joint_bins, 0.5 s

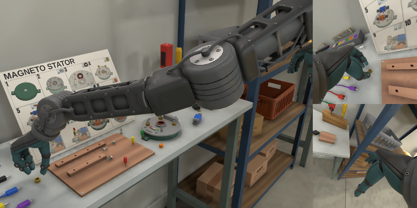R joints 77 31 -103 130 33 -91 104, 384 -29 169, 0 0 -100, 100 1 0, 96, tips 15 -12 123, 21 106 124, 4 106 125, -13 107 122. L joints -32 59 35 50 64 -37 9, 217 907 43, 0 0 -100, -50 -87 0, 23, tips 15 -27 125, 24 -66 125, 6 -66 125, -10 -40 66. Torso joints 469. Base. Camera -501 780 529, 88 -25 -41, -27 -96 1

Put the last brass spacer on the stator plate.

128 128 128 128 128 128 128 255 128 128 128 128 128 128 128 128 128 128 128 128 139 128 120 118 130 131 121 62 128 128 128 128 128 128 128 128 128 128 128 128 128 128 128 128
